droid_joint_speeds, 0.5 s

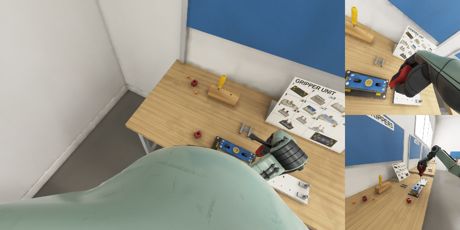R joints 49 4 125 9 -93 -12, 428 -320 244, 0 0 -100, 83 -55 0, 35, tips 20 26 149, 31 81 151, 8 81 150, -13 52 67. Torso joints 828. Base. Camera 96 15 942, 49 12 -86, 24 -97 0

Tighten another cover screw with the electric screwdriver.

[0.01, -0.02, -0.01, 0.01, 0.04, 0.00, 0.82, 0.000, 0.000, 0.000, 0.000, 0.000, 0.000, 0.000, 0.000, 0.000, 0.000, 0.000, 0.000, 0.000, 0.000, 0.000, 0.000]
